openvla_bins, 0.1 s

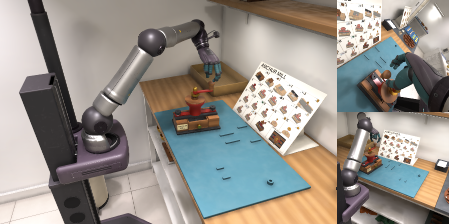R 202 -164 1199, 3 87 49, 50 41 -77, 41, tips 15 19 125, 24 75 125, 7 75 125, -10 40 66, -22 39 60. Base. Camera 748, -5 -86 -51

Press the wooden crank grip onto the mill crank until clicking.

128 128 128 128 128 128 111 128 128 128 128 128 128 128 128 128 128 128 128 128 128 128 128 128 128
